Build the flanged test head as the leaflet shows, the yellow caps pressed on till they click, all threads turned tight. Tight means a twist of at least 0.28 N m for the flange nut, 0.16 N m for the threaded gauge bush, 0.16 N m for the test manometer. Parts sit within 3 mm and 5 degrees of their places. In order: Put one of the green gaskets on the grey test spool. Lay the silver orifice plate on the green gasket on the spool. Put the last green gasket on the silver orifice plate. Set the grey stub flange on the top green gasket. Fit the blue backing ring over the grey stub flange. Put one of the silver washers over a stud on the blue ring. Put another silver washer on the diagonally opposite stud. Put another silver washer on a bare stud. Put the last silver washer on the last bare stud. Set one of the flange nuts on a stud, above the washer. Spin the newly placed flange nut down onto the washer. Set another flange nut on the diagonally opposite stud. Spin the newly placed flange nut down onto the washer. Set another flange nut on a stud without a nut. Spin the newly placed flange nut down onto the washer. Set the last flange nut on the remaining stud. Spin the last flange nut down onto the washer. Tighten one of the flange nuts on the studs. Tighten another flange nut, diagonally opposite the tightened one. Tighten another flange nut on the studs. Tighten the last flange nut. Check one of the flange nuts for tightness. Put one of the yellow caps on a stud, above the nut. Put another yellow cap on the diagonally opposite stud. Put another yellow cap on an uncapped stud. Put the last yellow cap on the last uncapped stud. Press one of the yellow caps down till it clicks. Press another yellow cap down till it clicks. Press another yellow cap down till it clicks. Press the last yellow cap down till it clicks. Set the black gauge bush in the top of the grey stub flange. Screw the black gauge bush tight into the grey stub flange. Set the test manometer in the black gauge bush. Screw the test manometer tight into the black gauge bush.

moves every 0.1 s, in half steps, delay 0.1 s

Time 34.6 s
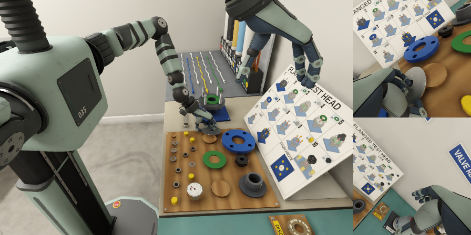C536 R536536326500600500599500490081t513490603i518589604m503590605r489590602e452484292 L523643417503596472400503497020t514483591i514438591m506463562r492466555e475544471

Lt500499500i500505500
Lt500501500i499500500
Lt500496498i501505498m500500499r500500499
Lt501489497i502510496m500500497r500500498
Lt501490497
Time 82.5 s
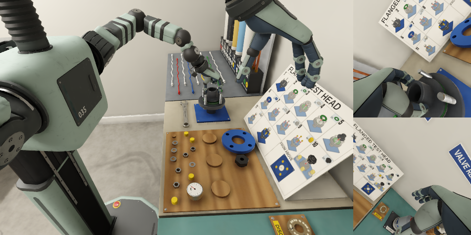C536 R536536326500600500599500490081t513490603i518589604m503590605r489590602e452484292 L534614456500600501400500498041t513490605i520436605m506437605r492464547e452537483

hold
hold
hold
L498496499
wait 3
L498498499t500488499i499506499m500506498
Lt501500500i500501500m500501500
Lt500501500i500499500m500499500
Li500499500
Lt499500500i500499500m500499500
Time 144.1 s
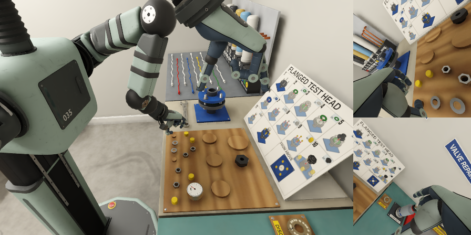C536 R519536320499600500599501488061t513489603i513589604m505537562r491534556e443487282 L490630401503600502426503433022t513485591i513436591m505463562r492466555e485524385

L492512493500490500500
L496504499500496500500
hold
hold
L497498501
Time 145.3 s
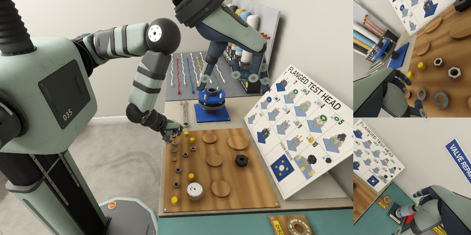C536 R519536320499600500599501488061t513489603i513589604m505537562r491534556e443487282 L489639399502600503431504428022t513485591i513436591m505463562r492466555e488535385

L497520501
L497510501
hold
hold
Lt501498500i501503500
Lt501495500i501505500
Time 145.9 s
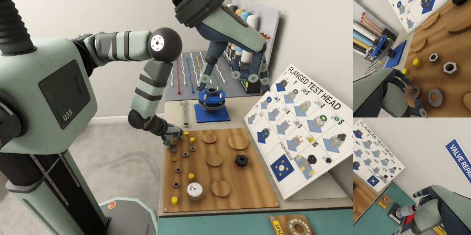C536 R519536320499600500599501488061t513489603i513589604m505537562r491534556e443487282 L489642399502600503431504428022t513485591i513436591m505463562r492466555e488537385

hold
Li500505500
Lt500498500i500505500
Lt500498500i500505500
Lt500498500i500505500
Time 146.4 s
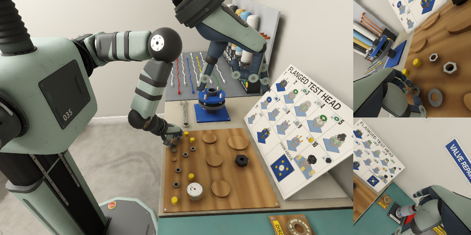C536 R519536320499600500599501488061t513489603i513589604m505537562r491534556e443487282 L489642399502600503431504428013t514480591i514444591m505463562r492466555e488537385

Lt501497500i501505500
Lt501497500i501505500
Lt500500499i500501500
Lt500498498i500503498m500500499r500500499
Lt500497499m500500497r500500497
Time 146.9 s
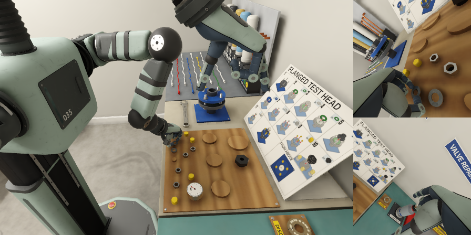C536 R519536320499600500599501488061t513489603i513589604m505537562r491534556e443487282 L489642400502600503431504428010t514478590i515447592m505463562r492466555e488537385

Lt500495499i501504498
Li501505498m500500497
Li501506498m500500497r500500498
Lr500500498
Lm500500497r500500498
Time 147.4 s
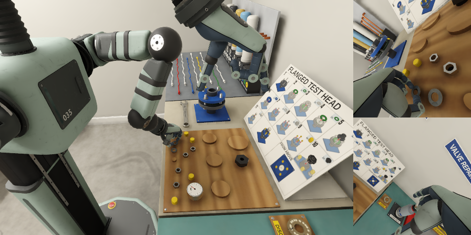C536 R519536320499600500599501488061t513489603i513589604m505537562r491534556e443487282 L489642399502600503431504428009t514477590i515447592m505463558r492466552e488537385

L499500502
L499496502m500500498r500500498
L499492502m500500498
L497490501
L497484501m500499498r500499498
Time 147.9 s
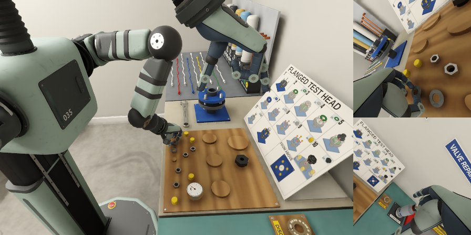C536 R519536320499600500599501488061t513489603i513589604m505537562r491534556e443487282 L489641400502600503431504428009t514477591i515447592m505463554r492466549e488536385

L500468504
L505448515
L516432535
L529424557r500499499
L538426573
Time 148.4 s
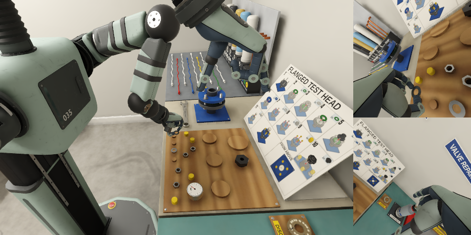C536 R519536320499600500599501488061t513489603i513589604m505537562r491534556e443487282 L493626406502600503431504428010t514477591i515447592m505462553r492465547e487520395

L542432579e482424626
L544438584e471434637
L545442587e458446638
L547448588
L548452590501500498500
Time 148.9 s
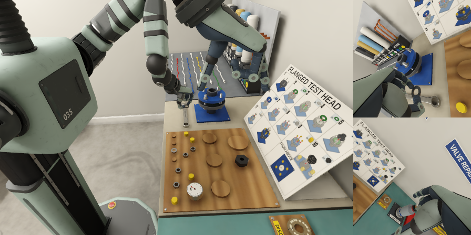C536 R519536321499600500599501488061t513489603i513589604m505537562r491534556e443487282 L505610429502600502431503428010t514477591i515447592m505462553r492464547e478503430

L550458591
L553464594
L552472596
L551486594
L548510586
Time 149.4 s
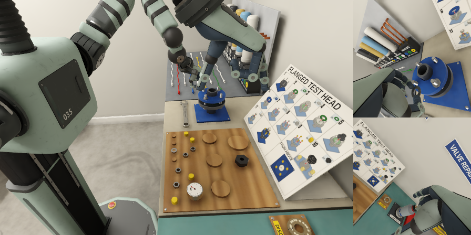C536 R519536321499600500599501488061t513489603i513589604m505537562r491534556e443487282 L519603454503600502431503428010t514477591i515447592m505462553r492464547e463503454

L541530570501502498500
L522540541e512542524
L507536516
L499518502
hold
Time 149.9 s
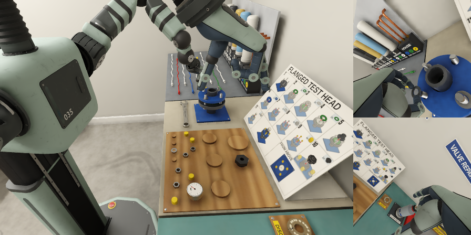C536 R519536321499600500599501488061t513489603i513589604m505537562r491534556e443487282 L525611465503600502431504428010t514477591i515447592m505462553r492464547e464511460

L497496497500500500500
hold
hold
L499502497
L498504495
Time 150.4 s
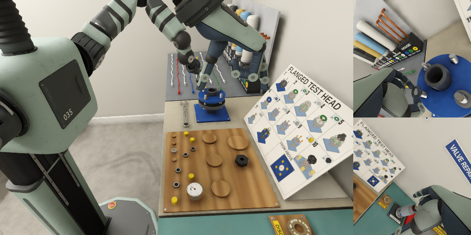C536 R519536321499600500599501488061t513489603i513589604m505537562r491534556e443487282 L525611465503600502431504428010t514477591i515447592m505462553r492464547e465511460

L499504493
L499504493
L497502497
L497500501
L497500501
